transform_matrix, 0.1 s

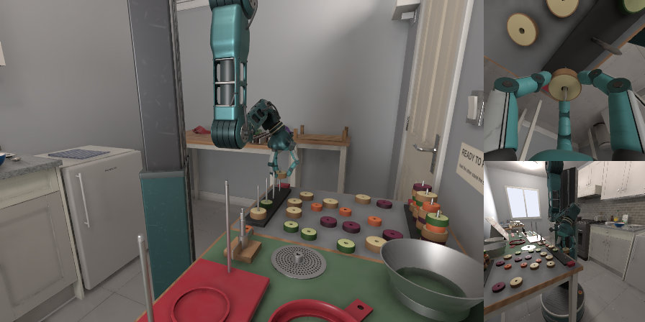R 264 161 948, 0 0 -100, -93 38 0, 43, tips 0 -30 152, 26 15 152, -25 15 151. Base. Camera -14 -737 1231, 14 96 -25, 99 -15 -2
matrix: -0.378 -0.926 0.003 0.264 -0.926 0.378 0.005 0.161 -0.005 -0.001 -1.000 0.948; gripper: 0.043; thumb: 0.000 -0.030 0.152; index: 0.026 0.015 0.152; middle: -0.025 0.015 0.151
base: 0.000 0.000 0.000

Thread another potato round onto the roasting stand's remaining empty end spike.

matrix: -0.378 -0.926 -0.003 0.264 -0.926 0.378 0.002 0.161 0.000 0.003 -1.000 0.905; gripper: 0.028; thumb: 0.000 -0.008 0.143; index: -0.002 -0.002 0.137; middle: 0.001 0.000 0.138
